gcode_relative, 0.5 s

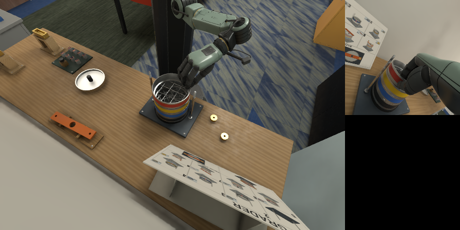R 468 -82 161, 11 -44 -89, 25 -86 45, 0, tips 20 47 148, 27 66 150, 6 63 149, -16 69 145. Base. Camera 868 -249 656, -48 12 -87, 23 97 0

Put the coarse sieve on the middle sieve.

G91 G1 X0.6 Y-0.1 Z-2.2 A0.2 B0.0 C0.0 S0.0
M100 (thumb) 1.9 -12.6 4.5
M100 (index) 0.3 10.2 3.8
M100 (middle) -0.2 4.2 2.2
M100 (ring) 0.1 1.7 0.7
